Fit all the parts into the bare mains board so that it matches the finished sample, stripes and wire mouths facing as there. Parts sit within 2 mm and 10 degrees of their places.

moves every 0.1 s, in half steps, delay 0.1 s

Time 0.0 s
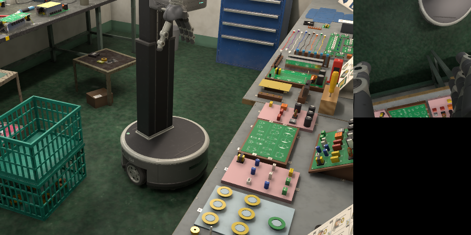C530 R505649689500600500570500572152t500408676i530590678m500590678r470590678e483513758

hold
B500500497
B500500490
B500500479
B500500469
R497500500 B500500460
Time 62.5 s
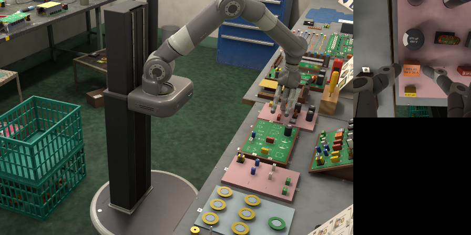C530 R636712664500600499459499409040t500467676i530622659m500531678r470624657e556591639

hold
Rt500505500i500502498m500494500
hold
Rt500505500m500494500
Rt500505500m500494500
Rt500501500m500498500
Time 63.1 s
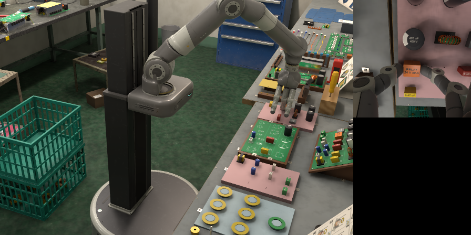C530 R636712664500600499459499409029t500472676i530621660m500524679r470624657e556591639

Rt500503499m500495498r500499501
Rt500506498i500499501m500490496r500493506
Rt500509497i500495504m500486495
R500488500i500492506r500492506
R500468497t500509497i500492506r500492506
R491456475i500492506r500492506
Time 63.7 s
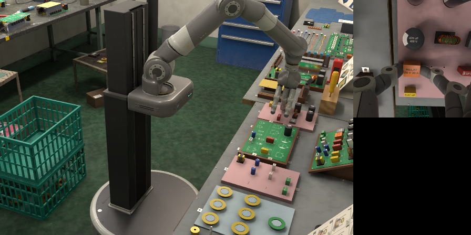C530 R636709664500600499459499409027t500473676i530614666m500523678r470615665e555590639

R474458442i500492505r500492505
R464466416r500492505e454466462
R460474405r500492505e453470459
R459484403i500495503r500492505
R459490403i500494503r500492504
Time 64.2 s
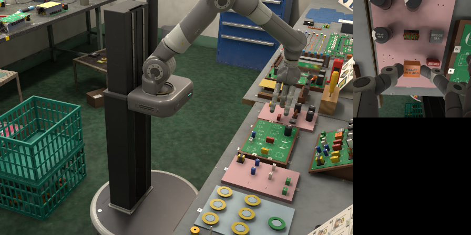C530 R628701645500600499459500409027t500473676i530605671m500523678r470604672e542581630

R459496403
R458500404i500496502
R458506404i500496502r500497501
R458512404
R465520417
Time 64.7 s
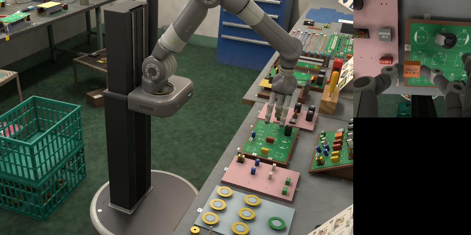C530 R617701618500600499459500409027t500473676i530598675m500523678r470596676e533577623

R477528444
R488526470e503508480
R494512488i500498500
hold
hold
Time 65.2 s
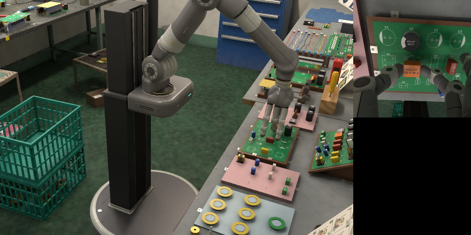C530 R612706607500600499459499409027t500473676i530594676m500523678r470595676e533578619

hold
R500508500
R502514501
R502514501
R500510500
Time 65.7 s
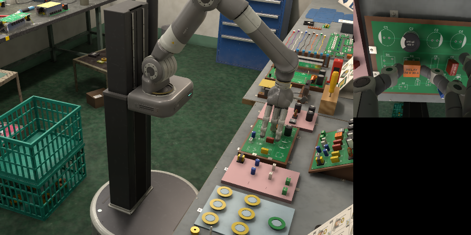C530 R612708607500600499459499409027t500473676i530594676m500523678r470595676e535579619

R500508500
R500508500
hold
hold
hold
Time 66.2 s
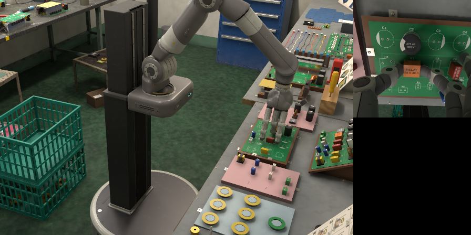C530 R612710607500600499459499409027t500473676i530594676m500523678r470595676e535580618

R500502500t500504499m500493498
Rt500499500m500499500
R500502500t500498500m500501500
Rt500497500m500503500
Rt500497500m500504500
Rt500497500i500502499m500504500r500502499
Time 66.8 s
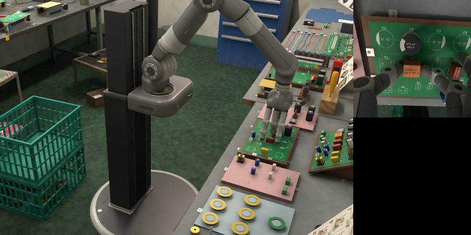C530 R612710607500600499459499409033t500470676i530594676m500526678r470595676e536580618

Ri500513494m500503500r500512494
R500496500i500520489m500502500r500520489
R500476503r500520488
R500458513i500515489r500516489
R506460548i500512491r500510492
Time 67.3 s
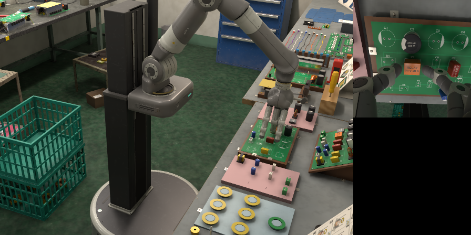C530 R612705608500600499459499409038t500468676i530615664m500530678r470618663e533578620

R513472584i500509493r500506494
R517484602
R516490606r500502498
R516494606i500501499r500502499
R516496606
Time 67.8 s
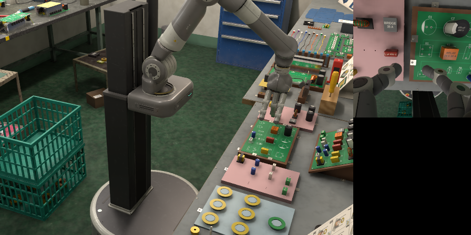C530 R617701638500600499459499409038t500468676i530624657m500530678r470625657e535577630

R517500605e523510526
R519502606500500500500e529512525
R517506605e531514532
R516510601500498500500e530516533
R511520577e529518525
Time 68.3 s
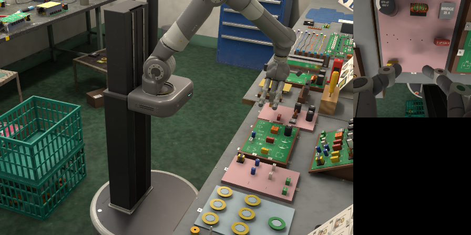C530 R621702666499600498459498409039t500468676i530625657m500530678r470625657e542580639

R508526549e523516516
R503518522e514508505
hold
hold
hold
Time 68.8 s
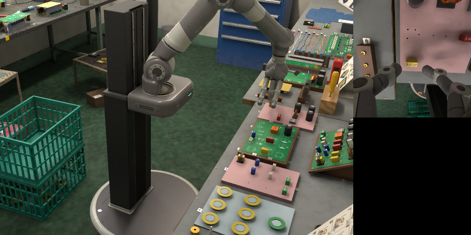C530 R622705671499600498459498409039t500468676i530625657m500530678r470625657e546582641

R500510500m500499500
R500520500500502500500t500503499i500498502m500494498r500499501
R501524498t500501500i500500499m500499500r500500499
R501522498i500500499
R498518499i500501499r500502498
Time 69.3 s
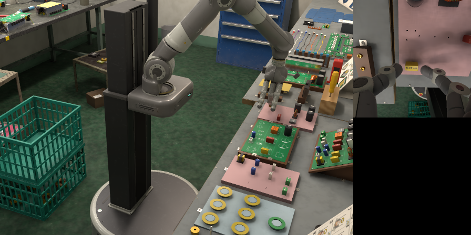C530 R622710671499600498459498409035t500469676i530623658m500528678r470621660e548584641

R500512500r500505496
R500506500
Rr500502498
hold
hold
Rt500505500m500495500
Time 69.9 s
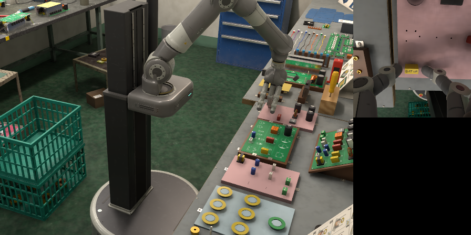C530 R622712671499600498458498409036t500469676i530625657m500528678r470624657e549585641

hold
Rt500505500m500495500
Rt500505500m500495500
Rt500505500m500495500
Rt500501500m500499500
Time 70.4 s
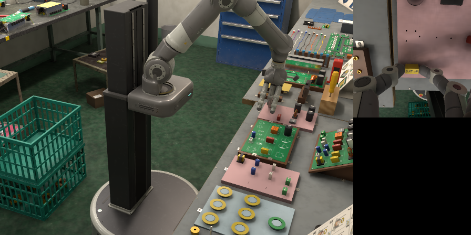C530 R622712671499600498458498409024t500475676i530625657m500522679r470624657e549585641

Rt500502499i500499501m500495498r500499501
Rt500505498i500493506m500490496r500494505
Rt500508497m500486495r500493506
Ri500492506r500492506
R500488500t500508498i500492506r500492506
R500468500i500492506r500492506
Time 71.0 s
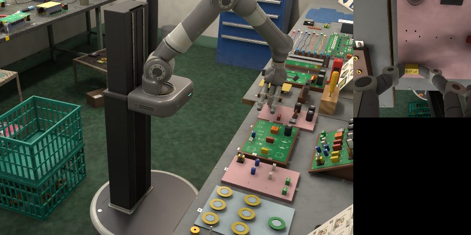C530 R622711671499600498458498409022t500476675i530615664m500520678r470615665e548584641

R495456484500492500500i500492505r500492505
R487456452500478500500t500508497i500492505r500492505
R482464425500466500500i500492505r500492505
R477476412500458500500i500492505r500492505
R477486409499456502500i500492504r500492504
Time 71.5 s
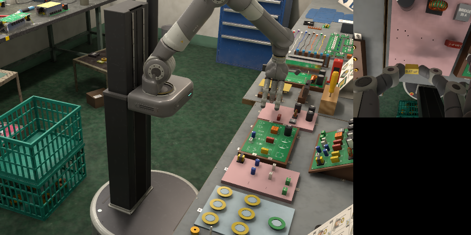C530 R619701659500600498477498403021t500476675i530604672m500521678r470604672e538578635

R477490409499456502500
R477492406500456500500e468490460
R475494405502456501500i500497501r500497501
R475496405500458503500
R476498410499458502500
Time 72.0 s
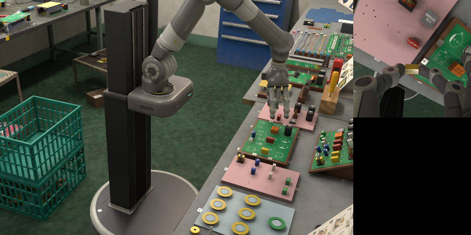C530 R613699632501600499520499402021t500476675i530596676m500521678r470596676e530575625

R477500409499456502500
R477500406499456502500
R477502406500456500500
R476504408500456500500
R476506408497456500500
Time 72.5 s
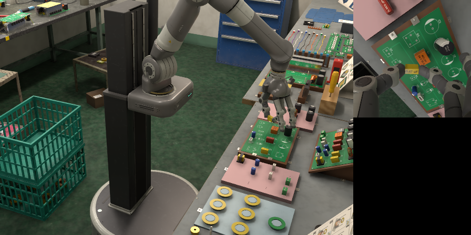C530 R606699604501600499562499422021t500476675i530595676m500521678r470595676e524575616

R476508408497456500500e483508457
R476510408500458500500e482512451
R477516409500458500500
R480520424500464500500
R486526446500474500500
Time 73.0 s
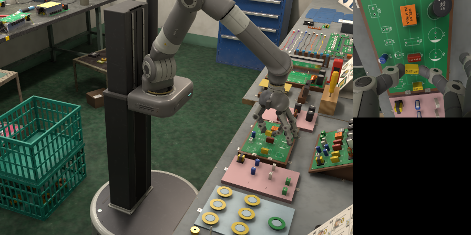C530 R600703581502600499587498450021t500476675i530595676m500521678r470595676e520578604

R492522468497486500500
hold
R500502500
R500500500500500500500
hold
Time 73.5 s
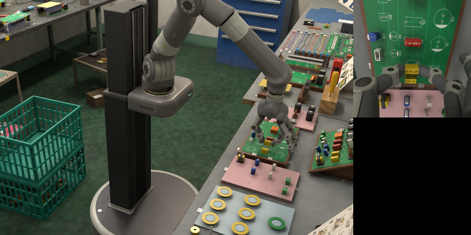C530 R598706575501600499591498458021t500476675i530595676m500521678r470595676e521580601

hold
R499506502
R500512500
R500514500
R500510500
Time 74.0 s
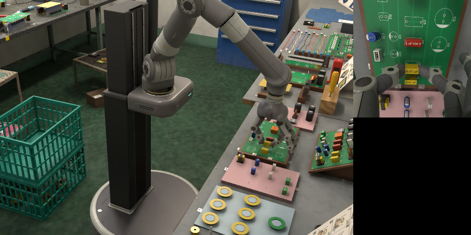C530 R598708575501600499591498458021t500476675i530595676m500521678r470595676e521581600

R500508500
R500508500
hold
hold
hold
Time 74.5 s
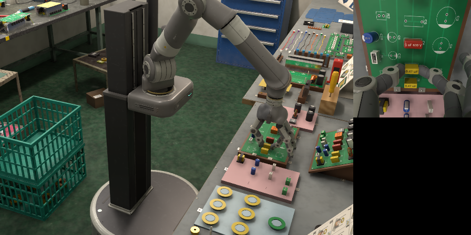C530 R598710575501600499591498458021t500476675i530595676m500521678r470595676e522581600

R500502500t500504499m500494498
Rt500501500m500499500
R500502500t500498500m500501500
Rt500497500m500502500
Rt500496500m500503500
hold
Rt500499500i500508496m500503500r500508496
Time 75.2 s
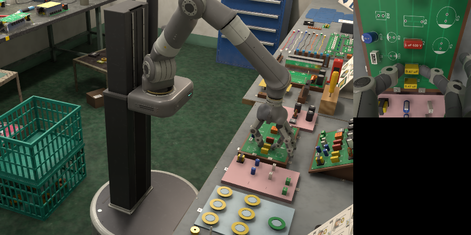C530 R598710575501600499591498458028t500472676i530595676m500524678r470595676e522581600

R498496499t500499500i500516491r500517491
R495480494i500517490m500502500r500517490
R489462481i500516490r500516489
R476456453i500512492r500514490
R461464427500500497500i500510492
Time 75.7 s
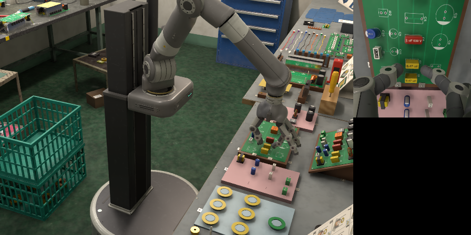C530 R597705572502600499591498458032t500471676i530616664m500527678r470616664e518579601

R452478412i500507494r500506495
R452492412
R464514432500500500500e482514468
R476526456r500503497
R488518480
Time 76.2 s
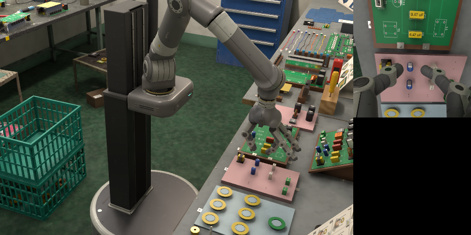C530 R585704550503600499591497458033t500471676i530624657m500527678r470622660e512581595

hold
Rr500504496
hold
R501502498t500503500m500497500r500503497
R500510500i500499501m500495499r500502498
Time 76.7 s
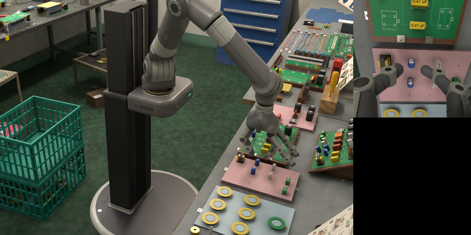C530 R584704550503600499591497458032t500471676i530624657m500527678r470622659e512581594

R500520500i500501500m500497500r500503497
R500526500t500503499i500500501m500496499r500503497
R500524500t500499500i500500499m500501500
R500518500t500500501m500501500r500505496
R500512500t500500501i500501499
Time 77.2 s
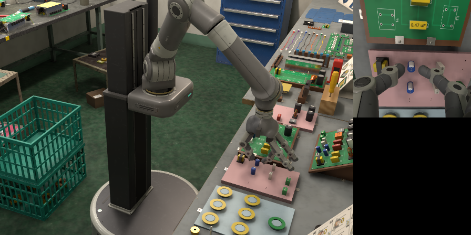C530 R584710550503600499591497458026t500474675i530623658m500523678r470621661e514583592

Rr500504497
Rr500501499
hold
hold
Rt500506500m500496501
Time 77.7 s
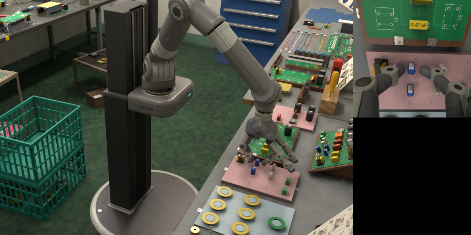C530 R585711550503600499591497458026t500474676i530624657m500523678r470623658e514584591

hold
Rt500506500m500495500
Rt500506500m500494500
Rt500506500m500494500
Rt500501500m500499500
